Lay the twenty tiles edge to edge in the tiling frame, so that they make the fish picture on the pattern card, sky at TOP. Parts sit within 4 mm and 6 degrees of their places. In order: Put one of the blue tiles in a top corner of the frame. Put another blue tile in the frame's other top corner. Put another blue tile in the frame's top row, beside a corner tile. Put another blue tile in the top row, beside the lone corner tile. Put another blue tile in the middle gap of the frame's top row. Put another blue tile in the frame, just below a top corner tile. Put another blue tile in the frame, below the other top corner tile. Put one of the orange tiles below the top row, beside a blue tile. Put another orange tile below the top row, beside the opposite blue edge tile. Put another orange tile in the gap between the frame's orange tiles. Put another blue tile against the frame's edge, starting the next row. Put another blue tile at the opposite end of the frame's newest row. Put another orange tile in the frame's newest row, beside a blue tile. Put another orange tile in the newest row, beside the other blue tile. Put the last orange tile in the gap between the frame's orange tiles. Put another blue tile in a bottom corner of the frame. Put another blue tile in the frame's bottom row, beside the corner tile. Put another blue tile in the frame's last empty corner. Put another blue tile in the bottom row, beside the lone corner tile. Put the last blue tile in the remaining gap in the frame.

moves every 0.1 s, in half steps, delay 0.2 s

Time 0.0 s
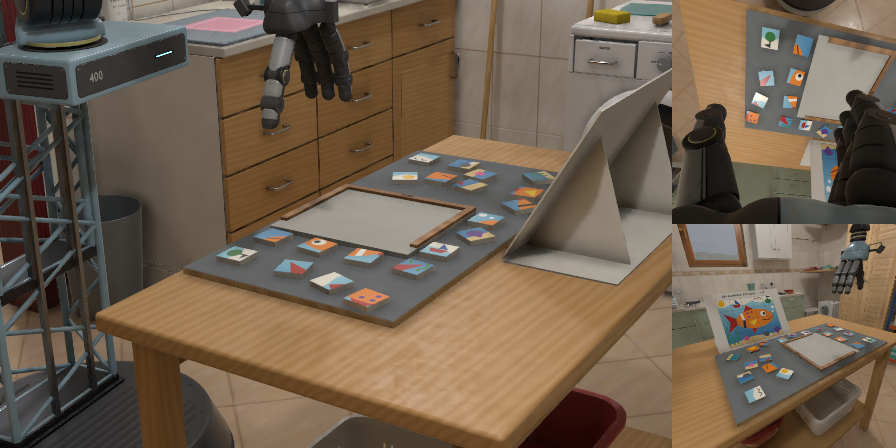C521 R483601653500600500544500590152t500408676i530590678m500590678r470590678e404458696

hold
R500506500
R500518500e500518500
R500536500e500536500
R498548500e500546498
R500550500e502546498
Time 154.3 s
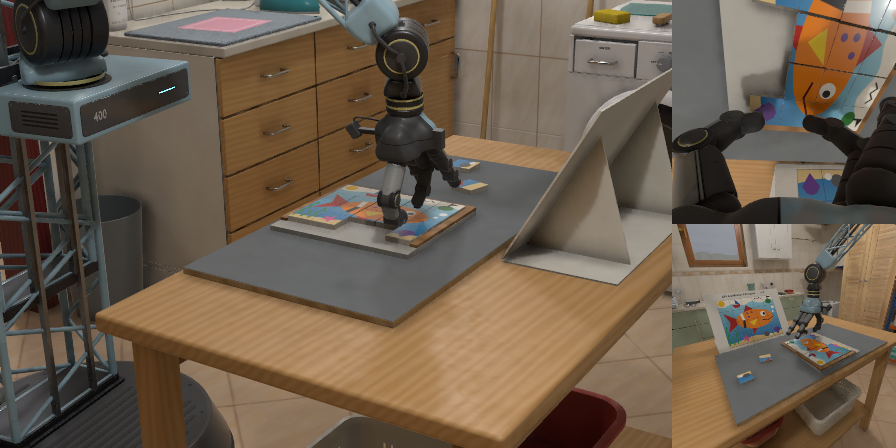C521 R527654680503600508536491593047t500464658i530623658m500534660r470622659e438508674

R538500616498448500500r500502498
R540500616498448500500
R540500616498450500500r500503497
R540500616498450500500r500503497
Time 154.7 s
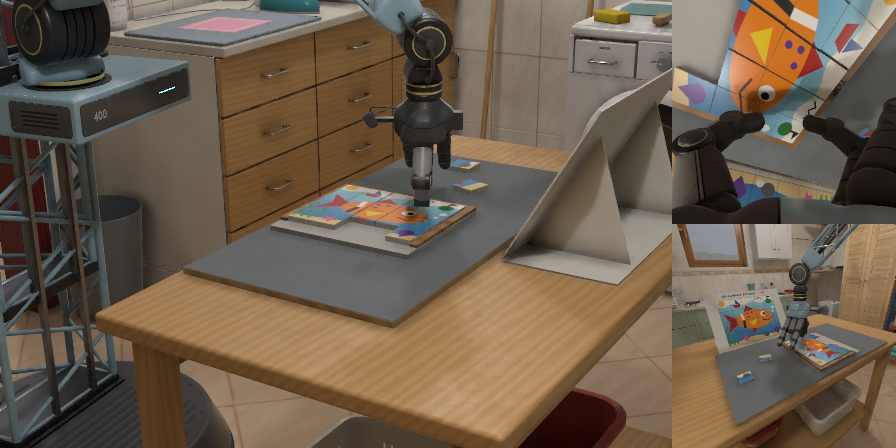C521 R536654705500600507498493600047t500464658i530625657m500534660r470623659e448511682

R540500616500450500500e549528534
R540500616500450500500e549530536
R540500616500450498500e550530542
R538500618498448498500e549530548
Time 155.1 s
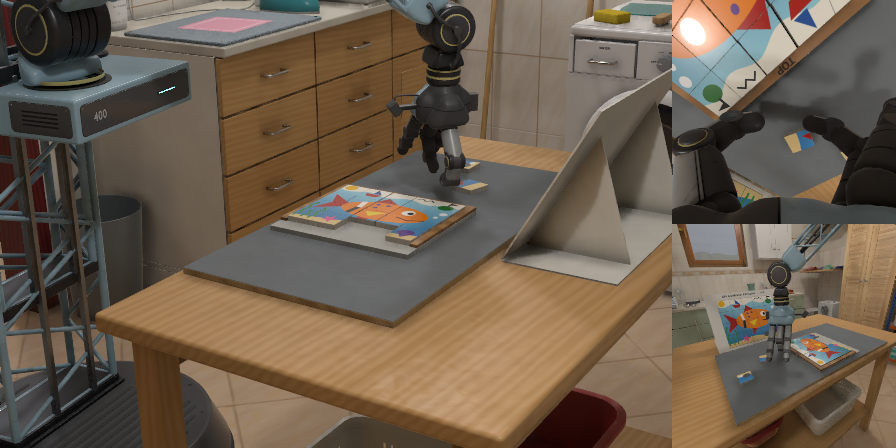C521 R543654727497600505465494594047t500464658i530625657m500534660r470622659e459516690

R538500616498448498500
R540500614500450498500
R534510604500456498500
R530518589500462498500
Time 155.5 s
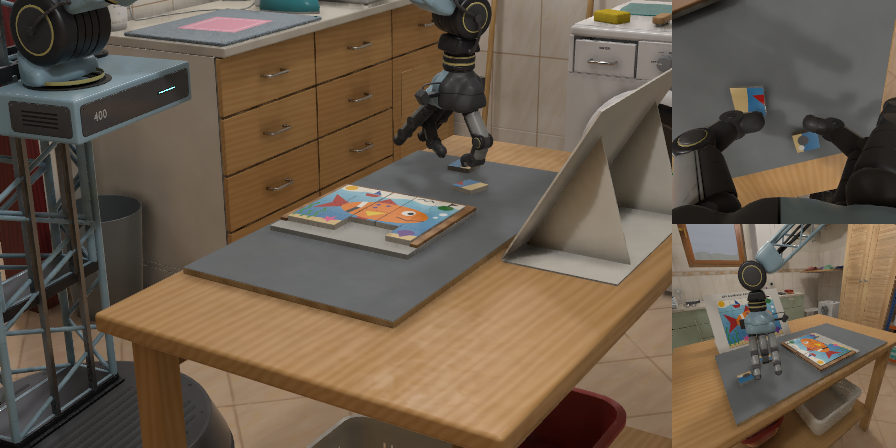C521 R552654752496600503432495573047t500464658i530625657m500534660r470622659e470523701

R521526564500472498500
R513526539500484498500
R504518516500494498500
R501510504
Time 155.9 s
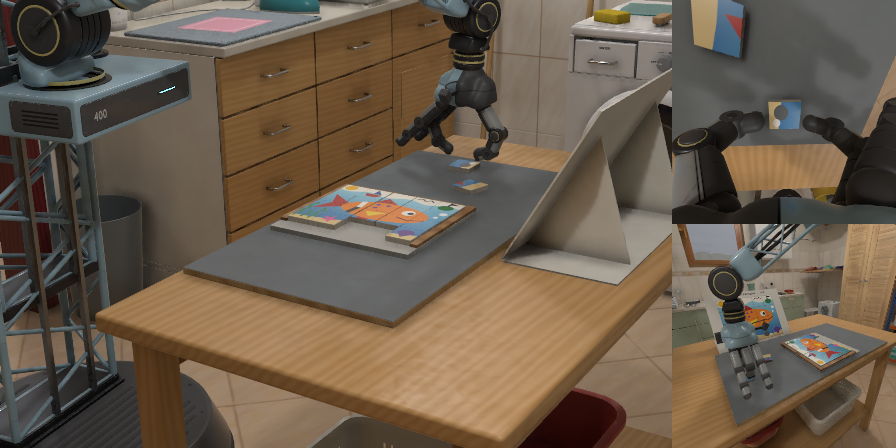C521 R557659767496600502418496557047t500464658i530625657m500534660r470622659e477531710

hold
hold
hold
R500510500
R500518498
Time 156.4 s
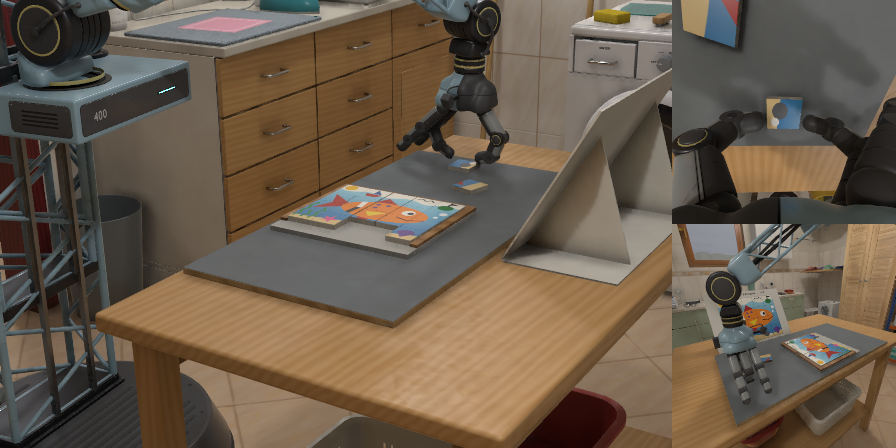C521 R557660767497600502417497556047t500464658i530625657m500534660r470622659e478532710

R500514498
hold
hold
R500500500
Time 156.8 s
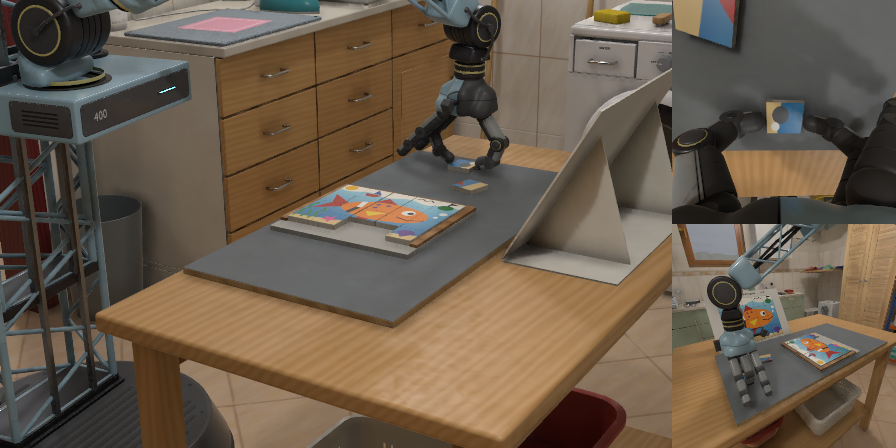C521 R557663767497600502418497556047t500464658i530625657m500534660r470622659e478533710

Rt500501500m500498500r500502498
Rt500504500m500495500
Rm500495500
Rm500495500r500503497
Rt500504500m500500499
